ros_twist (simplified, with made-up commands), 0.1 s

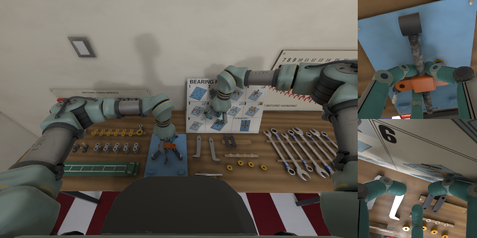R 560 -198 100, 0 0 -100, -18 -98 0, 35, tips 0 -26 133, 22 13 133, -22 13 133. L 443 63 52, -3 0 -100, 31 -95 -1, 26, tips 0 19 146, 7 -4 146, -31 -18 146. Base. Head 0 46. Camera 122 -1 567, 69 0 -73, 0 -100 0

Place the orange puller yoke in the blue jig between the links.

right_twist: {linear: {x: 0.000, y: 0.000, z: 0.000}, angular: {x: 0.00, y: 0.00, z: 0.00}}
right_gripper: {position: 0.036}
right_thumb: {thumb_x: 0.000, thumb_y: 0.000, thumb_z: 0.000}
right_index: {index_x: 0.000, index_y: 0.000, index_z: 0.000}
right_middle: {middle_x: 0.000, middle_y: 0.000, middle_z: 0.000}
left_twist: {linear: {x: -0.003, y: 0.000, z: -0.058}, angular: {x: 0.00, y: 0.00, z: 0.00}}
left_gripper: {position: 0.011}
left_thumb: {thumb_x: 0.000, thumb_y: 0.000, thumb_z: 0.000}
left_index: {index_x: 0.000, index_y: 0.000, index_z: 0.000}
left_middle: {middle_x: 0.000, middle_y: 0.000, middle_z: 0.000}
cmd_vel: {linear: {x: 0.000, y: 0.000}, angular: {z: 0.00}}
head: {pan: 0.00, tilt: 0.00}
